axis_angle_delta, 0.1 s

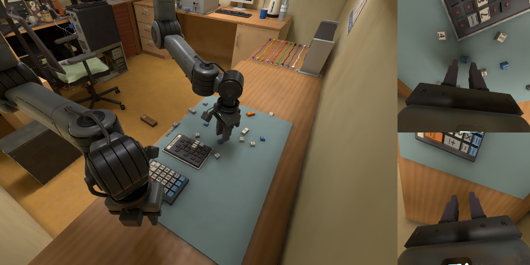R 348 -270 100, 0 0 -100, 87 49 0, 28. L 364 108 48, -1 0 -100, -85 53 0, 28. Base. Camera 526 -348 537, -35 61 -71, 85 52 2

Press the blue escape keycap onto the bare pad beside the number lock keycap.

right position: 0.0 0.0 0.0
left position: 0.0 0.0 -0.9
base: 0.0 0.0 0.0
